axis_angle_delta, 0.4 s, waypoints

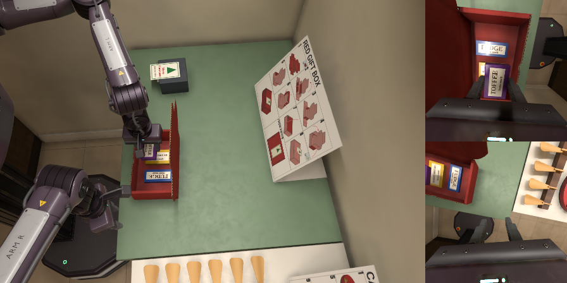R 368 -191 202, 13 -1 -99, 28 -96 5, 40. L 443 51 124, 0 1 -100, -100 7 0, 49. Base. Camera 615 -416 1055, 4 45 -89, 100 -9 0

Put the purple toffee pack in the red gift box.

right position: 0.0 0.1 0.0; rotation: -0.76 -0.65 -0.09 0.5
left position: 0.0 -2.4 -7.5; rotation: -0.01 -0.28 0.96 0.7; gripper: 3.7
base: 0.0 0.0 0.0
